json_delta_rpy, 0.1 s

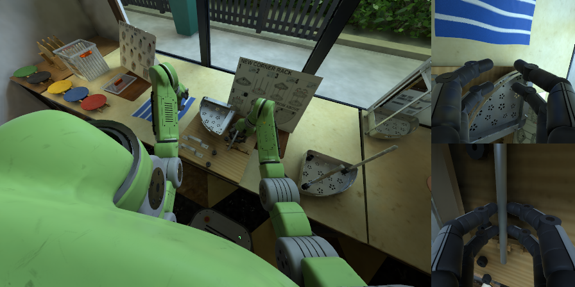R 539 135 34, 0 34 -94, 0 -94 -34, 10, tips 19 -14 147, 18 12 147, -18 13 147, -18 -14 147. L 521 438 177, 47 25 -85, 86 7 50, 27, tips 18 21 147, 18 -21 147, -18 -21 147, -18 21 147. Base. Camera 95 32 673, 47 24 -85, 45 -89 0

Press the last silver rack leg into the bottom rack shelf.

{"right": {"position": {"x": 0.1, "y": -1.9, "z": 5.6}, "grip": 0.00, "thumb": {"thumb_x": 0.0, "thumb_y": 11.1, "thumb_z": -7.2}, "index": {"index_x": 0.0, "index_y": -15.5, "index_z": -11.0}, "middle": {"middle_x": 0.0, "middle_y": -15.0, "middle_z": -11.2}, "ring": {"ring_x": 0.0, "ring_y": 14.8, "ring_z": -11.3}}}
